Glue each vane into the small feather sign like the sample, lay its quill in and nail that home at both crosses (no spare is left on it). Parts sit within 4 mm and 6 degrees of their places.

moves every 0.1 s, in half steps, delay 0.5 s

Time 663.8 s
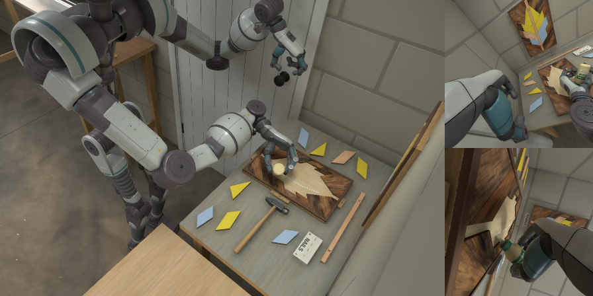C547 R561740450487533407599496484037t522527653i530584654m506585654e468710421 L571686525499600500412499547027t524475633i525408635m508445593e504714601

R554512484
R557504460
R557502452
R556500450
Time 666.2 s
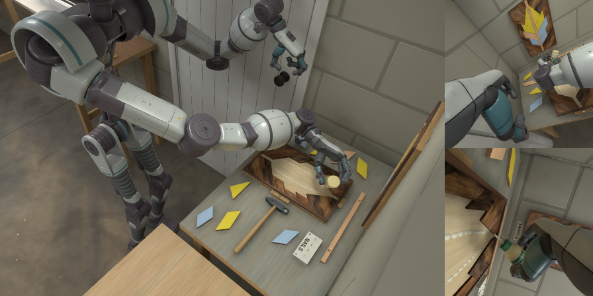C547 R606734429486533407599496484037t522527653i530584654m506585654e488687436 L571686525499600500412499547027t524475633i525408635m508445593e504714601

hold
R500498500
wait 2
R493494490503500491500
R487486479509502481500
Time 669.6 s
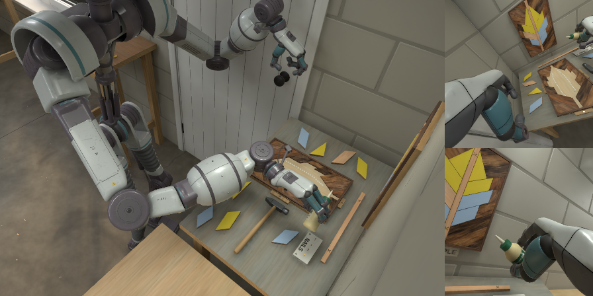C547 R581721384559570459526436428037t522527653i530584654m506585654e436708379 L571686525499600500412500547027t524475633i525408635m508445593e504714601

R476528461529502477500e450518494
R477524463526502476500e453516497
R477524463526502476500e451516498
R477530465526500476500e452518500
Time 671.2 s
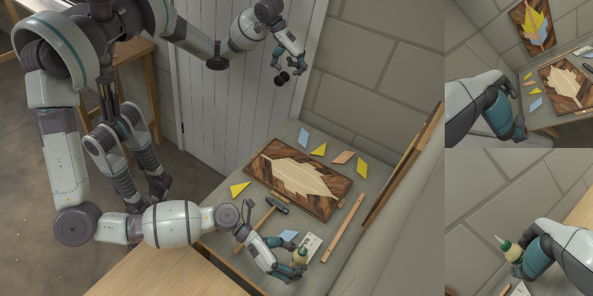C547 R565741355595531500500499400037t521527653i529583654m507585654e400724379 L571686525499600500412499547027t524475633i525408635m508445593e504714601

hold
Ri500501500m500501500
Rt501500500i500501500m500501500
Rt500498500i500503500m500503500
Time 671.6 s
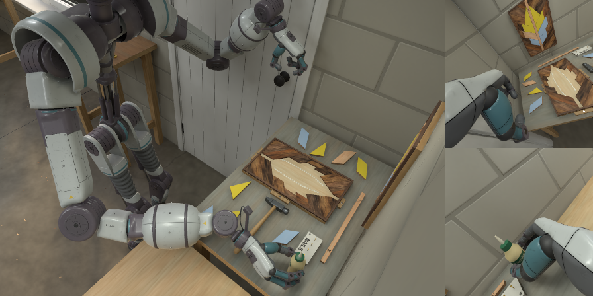C547 R565746355595530501501500400038t521526653i529584654m506585654e399730386 L571686525499600500412499547027t524475633i525408635m508445593e504714601

Rt500494500i500508500m500507500
Rt500492500i500511500m500510500
Rt500491500i500512500m500511500
Ri500509500m500509500
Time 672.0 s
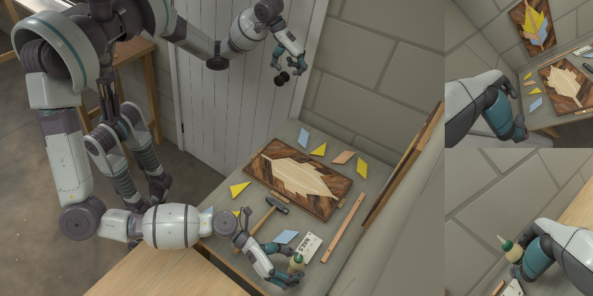C547 R565746355595530500501499400042t521524653i529586654m506587655e399730386 L571686525499600500412499547027t524475633i525408635m508445593e504714601

hold
hold
Rm499501500
hold
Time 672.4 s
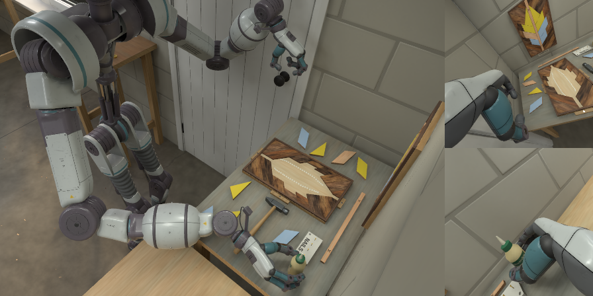C547 R565746355595530500500499400060t521516654i529597654m506597655e399730386 L571686525499600500412499547027t524475633i525408635m508445593e504714601

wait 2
R473496500 L519518488500502500500e501482525
R444488502 L543538475500506500500e504478528
R427470501 L557556466500508500500
R429452500 L567564459499510498500
R446450499e445478468 L574568455499512498500
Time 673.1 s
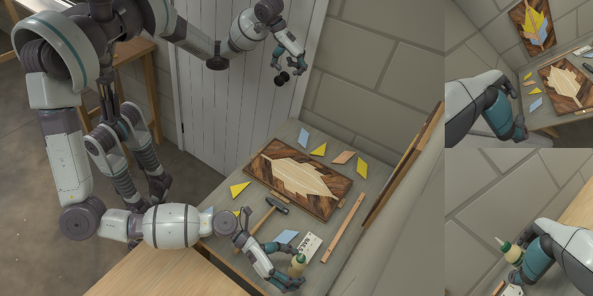C547 R565746355595530500501499400069t521513653i529602654m505603655e399730386 L571686525499600500412499547027t524475633i525408635m508445593e504714601

R464460498 L575568457499510498500
R483480499 L575572457499510498500
L575570457499510498500
L575570457499510498500
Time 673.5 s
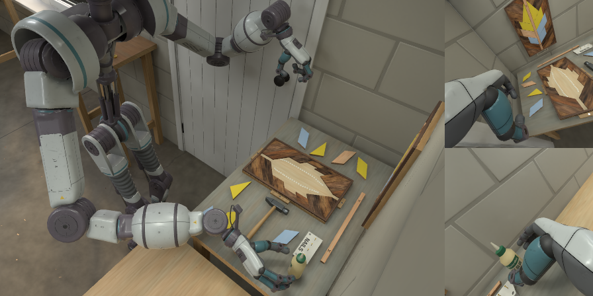C547 R553742355595531500500499400069t521513653i529602654m505603655e386728382 L580695520499600500414499551028t524475633i525408635m508445593e505712602

R500500500 L574568455499510496500
L574568455499510496500
L574568455499512496500
L575568457499512498500
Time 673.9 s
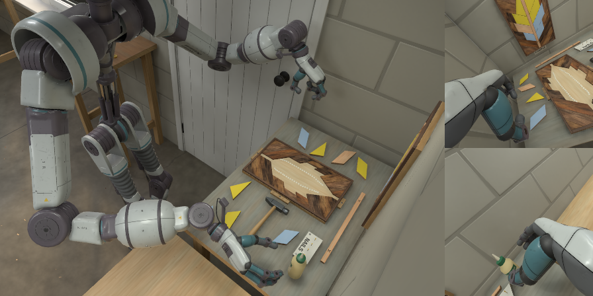C547 R546735355595530500500499400069t521513653i529602654m505603655e381725379 L596710511499600501418498557028t524475633i525408635m508445593e509713594

L575568457498510499500
L575568457499510496500
L572570456499510496500
L572568456499510496500
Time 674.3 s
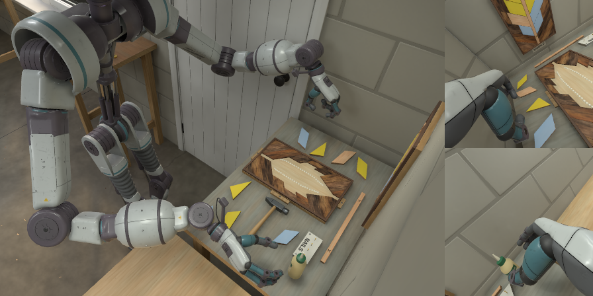C547 R546735355595530500500499400069t521513653i529602654m505603655e381725379 L612724502499600501423499563028t524475633i525408635m508445593e514714583

L569564459499510496500
L557552466499508498500
L541538475499506498500
L523518485
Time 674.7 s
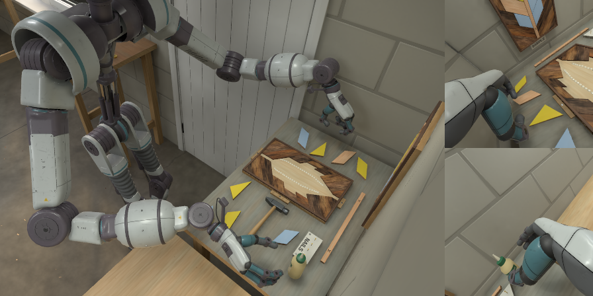C547 R546735355595530500500499400069t521513653i529602654m505603655e381725379 L628739494499600501428499569028t524475633i525408635m508445593e521711570

hold
hold
hold
L500502500
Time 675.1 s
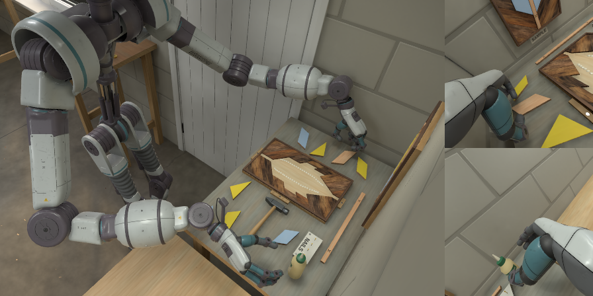C547 R546735355595530500500499400069t521513653i529602654m505603655e381725379 L641752486499600500433499574028t524475633i525408635m508445593e528706557

Rt500498500i499504501m500494498
Rt500489501i497513502m501478487
Rt500480500i494521500m502461467
Rt501478498i494520497m502461453
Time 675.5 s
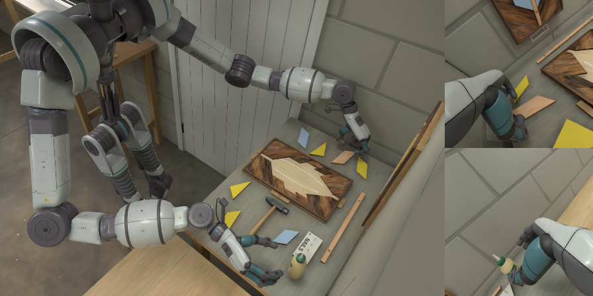C547 R546735355595530500500499400069t521513653i529602654m505603655e381725379 L643753485500600500433500575028t524475633i525408635m508445593e528706556

Rt501485498i497513497m499478456
Rm501490473
Rt500497499i498505498
Rm501499496
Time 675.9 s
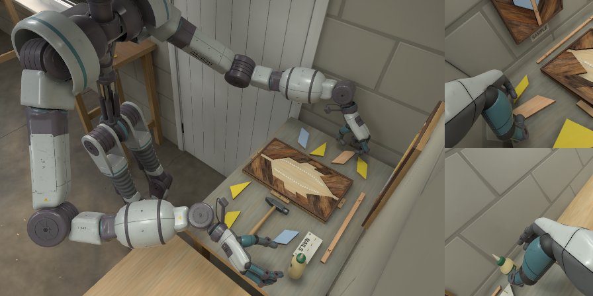C547 R546735355595530500500499400073t521506654i527612656m507586646e381725379 L643753485500600500433500575028t524475633i525408635m508445593e528706556

hold
R501494504499500502500t500507502i499492502 L499496502500498500500
R507474510497496509500t500511502i499488502 L492478509500492500500
R513452517493492519500t500513501i500487501 L484458515502486499500
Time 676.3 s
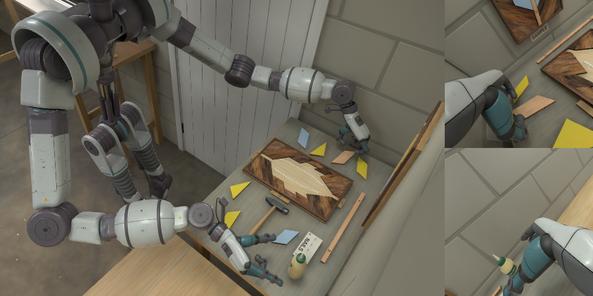C547 R546735355595530500500499400084t522487652i523629653m508555596e381725379 L643753485500600500433500575028t524475633i525408635m508445593e528706556

R518438524489488526500t500512500i500489500e525442438 L475438522500480500500
R517440530488484531500t500510500i500490500e531434436 L471430528500474500500
R519444530489484533500t500509500i500490499e537438443 L469424530500472500500
R520454532487484533500t500509499i500489493e542444452 L469424528501474502500
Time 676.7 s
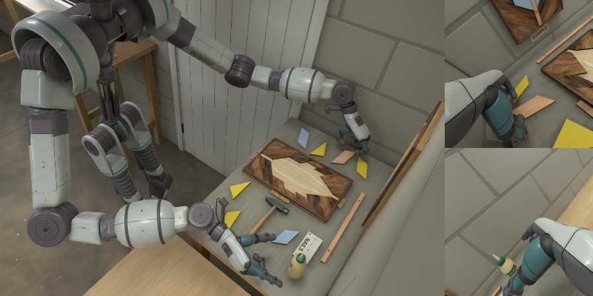C547 R546734355595532500501499400079t521490653i521625654m509554593e381724377 L643753485500600500432500574028t524475633i525408635m508445593e527706557

R519468530487482533500t500509494i501490488 L469430528501474502500
R521474529489482533500t502510487i503491484 L474430524501476502500e495502512
R519482530489484533500t502510483i501497492 L479444521501480502500
R519492530487484533500t501505489i501497493 L485462513501486502500
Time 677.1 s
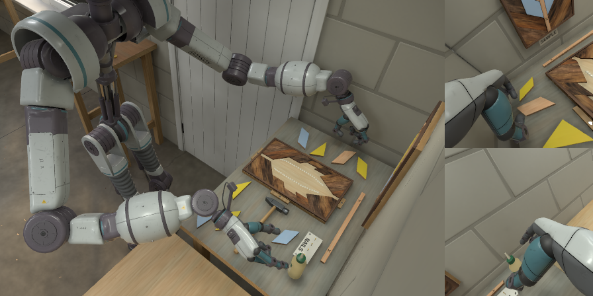C547 R550722361587549505511492401056t521505654i521609655m509554593e388712365 L637739490501600500421500562028t524475633i525408635m508445593e524709566

R521506529487484533500t501504492i501498496 L493482506
R523514529488484531500t500503499i500497499m500500499
R521526527488484531500t500501498i500499499m500501500
R521534527486484531500t500500501i501498499m500501500
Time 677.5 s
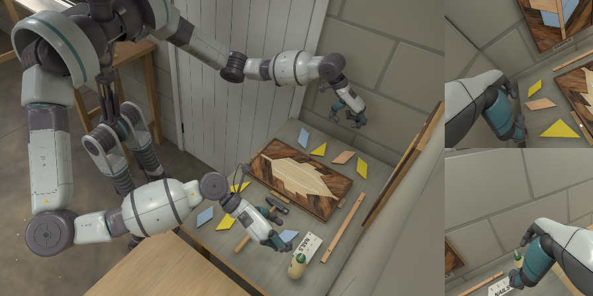C547 R553716368572569509525487404035t523519644i524594639m509554593e398703359 L631723496500600500411500546028t524475633i525408635m508445593e522709570

R520544525487484533500t500504500i501495497m500500498e556484504
R518554526489484533500t500499500i500499500m500499500e555486509
R519566528488484531500t500500498i499502501e553494516
R521574527486484531500m500500501e554500521
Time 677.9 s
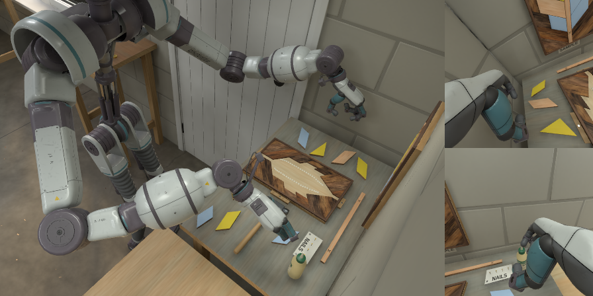C547 R557719374553584509539485409028t524524635i524592636m509554592e410698358 L630720497500600500409499542028t524475633i525408635m508445593e522709570

R518580526486484531500e555504525
R518576524488486529500e554504528
R515560521490490524500
R510542514492492517500
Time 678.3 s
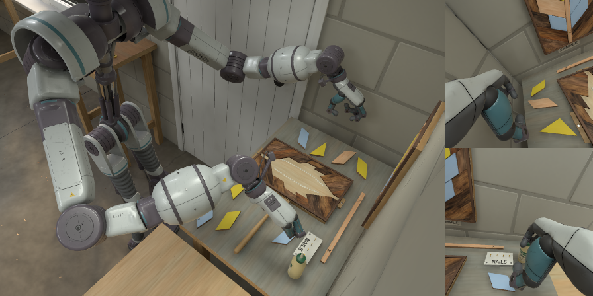C547 R560730380531595505553487416026t524525635i525589634m509554592e421696360 L630720497500600501409499542028t524475633i525408635m508445593e523709570

R504522507
hold
R500498500
hold
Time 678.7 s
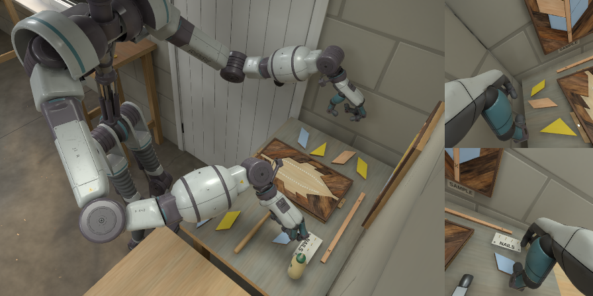C547 R563747385509600498564492424027t524525633i525591635m509554593e432697366 L630720497500600501409499542028t524475633i525408635m508445593e523709570

hold
hold
R500500500
R500502500
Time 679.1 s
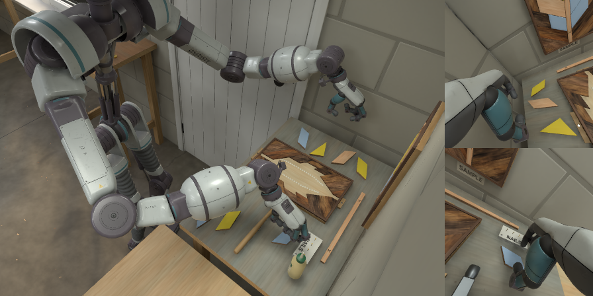C547 R563751386504600495566494425027t524525633i525591635m509554593e434697368 L630720497500600500409499542028t524475633i525408635m508445593e523709570

hold
hold
hold
R500518500
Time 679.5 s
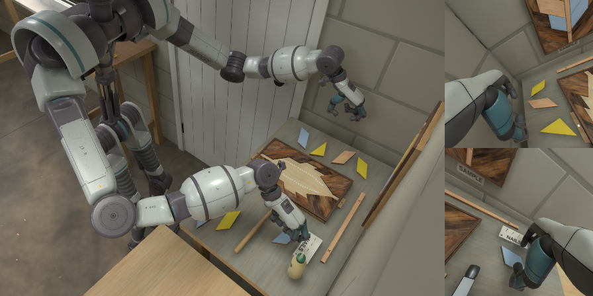C547 R563751386504600495566494425027t524525633i525591635m509554593e434697368 L630720497499600500409499542028t524475633i525408635m508445593e523709570

R498538501501500502500
R498544501
R501532498 L500500500
R500526500e501504504
R498524501
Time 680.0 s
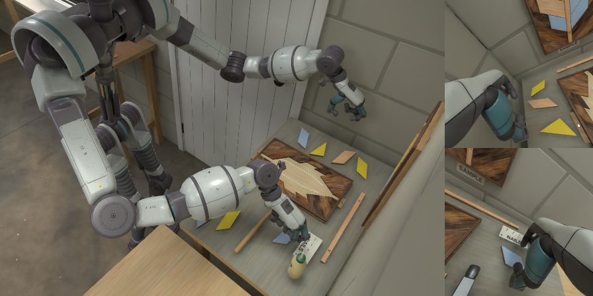C547 R564751386504600495566494425027t524525633i525591635m509554593e434698368 L630720497500600500409499542028t524475633i525408635m508445593e523709570

R500514500
hold
hold
hold
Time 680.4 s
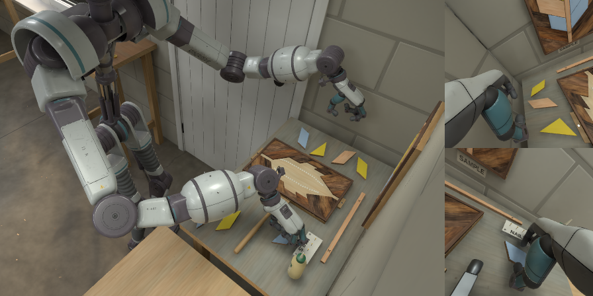C547 R563759386503600496566495425027t524525633i525591635m509554593e434700370 L630720497500600500409499542028t524475633i525408635m508445593e523709570

R500500500
R500492500t500502500i500499500
Rt500505500i500495500
Rt500508500i501492500
